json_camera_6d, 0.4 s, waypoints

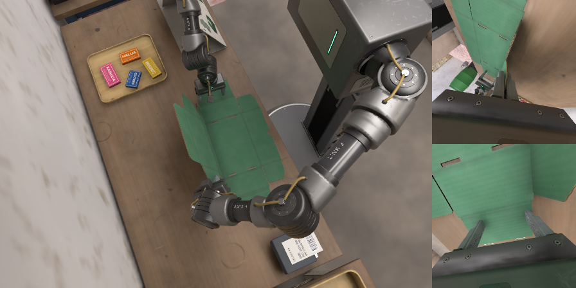R -19 -199 1474, 6 34 94, -95 30 -5, 88. L -3 122 1217, 11 -37 92, -87 41 27, 3. Base. Camera 1325, -6 -34 -94
{"right": {"position": [-0.019, -0.199, 1.474], "rotation": [0.298, 0.889, -0.347, -0.952, 0.301, -0.048], "gripper": 0.088}, "left": {"position": [-0.003, 0.122, 1.217], "rotation": [0.483, 0.832, 0.272, -0.868, 0.415, 0.273], "gripper": 0.003}, "base": [0.000, 0.000, 0.000]}

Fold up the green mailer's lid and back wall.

{"right": {"position": [-0.018, -0.196, 1.487], "rotation": [0.297, 0.889, -0.348, -0.953, 0.300, -0.046], "gripper": 0.088}, "left": {"position": [-0.010, 0.119, 1.216], "rotation": [0.453, 0.835, 0.313, -0.890, 0.405, 0.208], "gripper": 0.044}, "base": [0.000, 0.000, -0.001]}
